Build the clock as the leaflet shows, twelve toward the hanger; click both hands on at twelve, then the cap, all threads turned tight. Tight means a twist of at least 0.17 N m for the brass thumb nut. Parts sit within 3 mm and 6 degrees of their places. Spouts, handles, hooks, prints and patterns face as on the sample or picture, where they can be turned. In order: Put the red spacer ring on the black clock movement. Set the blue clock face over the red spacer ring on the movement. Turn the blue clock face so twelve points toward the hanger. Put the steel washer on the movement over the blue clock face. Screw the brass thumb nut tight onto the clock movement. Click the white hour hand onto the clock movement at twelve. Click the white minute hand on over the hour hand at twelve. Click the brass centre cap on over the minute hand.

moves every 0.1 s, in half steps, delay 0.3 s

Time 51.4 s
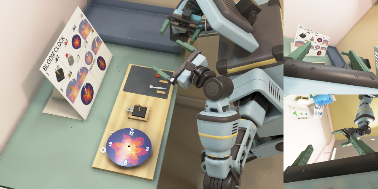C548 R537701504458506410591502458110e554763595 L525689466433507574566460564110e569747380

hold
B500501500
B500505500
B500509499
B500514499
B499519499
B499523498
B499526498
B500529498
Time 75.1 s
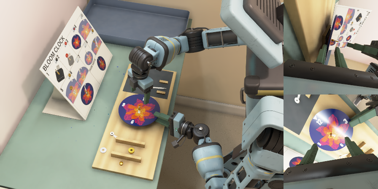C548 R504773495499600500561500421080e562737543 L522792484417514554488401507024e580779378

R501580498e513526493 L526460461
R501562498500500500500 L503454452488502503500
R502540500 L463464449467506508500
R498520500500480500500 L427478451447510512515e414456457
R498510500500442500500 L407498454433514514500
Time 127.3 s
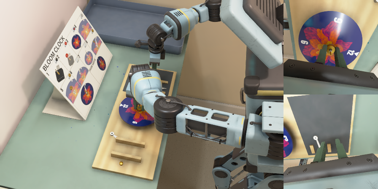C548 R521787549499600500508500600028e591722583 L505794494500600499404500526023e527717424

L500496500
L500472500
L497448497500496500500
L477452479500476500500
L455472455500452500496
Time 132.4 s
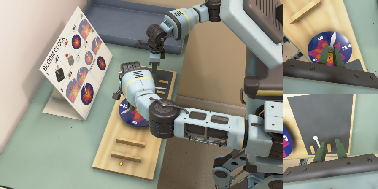C548 R521787549499600500508500600028e591722583 L496783485500600500442500582015e523710416

L520510522502554500500e508506519
L511516512502530500500
L505516503
hold
L500502498500500500500
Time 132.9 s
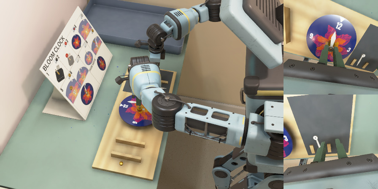C548 R521787549499600500508500600028e591722583 L505783494500600500517500599015e525711422

hold
L500500500
hold
L500502500500506500500
L500504498498510500500
L500508498
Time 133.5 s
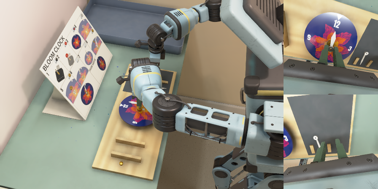C548 R521787549499600500508500600028e591722583 L506786495500600500521500598015e526712423

L500514500500502500500
L500518500
L500518500
L500518500
L500516500
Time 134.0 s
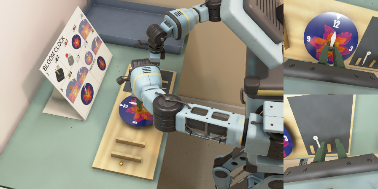C548 R521787549499600500508500600028e591722583 L506787495500600499526501597015e526713423

L500510500
hold
hold
L500508500
L500516500
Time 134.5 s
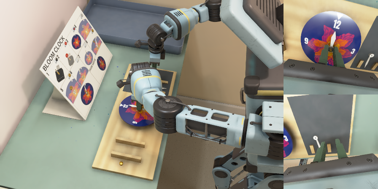C548 R521787549499600500508500600028e591722583 L506792495500600499526500597015e527716424

L500522500
L500526500
hold
hold
hold
hold
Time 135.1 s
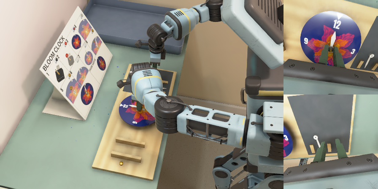C548 R522787549499600500508500600028e591722583 L506792495500600500526500597015e527716424

L500512500
L500500500
L500496500
hold
hold
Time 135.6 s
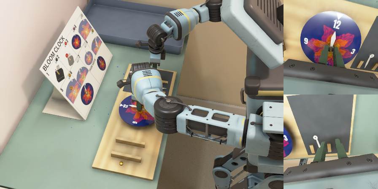C548 R522787549499600500508500600028e591722583 L506792495500600500526501597015e527716424

hold
hold
L500502500
L500502500500500500510
L500502500500500500508
hold
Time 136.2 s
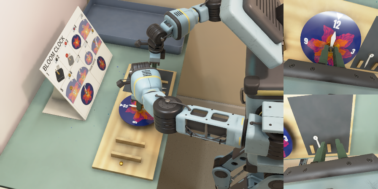C548 R521787549499600500508500600028e591722583 L506791495500600499526501597015e527716424

hold
L502496500
L502474500
L498452492500496500500e486466485
L489460462500480500500e477466456
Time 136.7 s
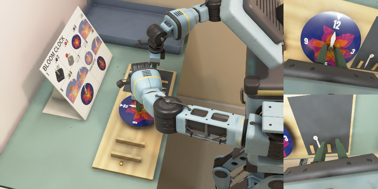C548 R521787549499600500508500600028e591722583 L506792495500600499526501597023e527716424

L478484425500460500503e472482424
L473500404500448500500e472492406
L471508396500446500500e479496402
L471510396500444500500e486498405
R499500494 L469508396500444498500e493496407
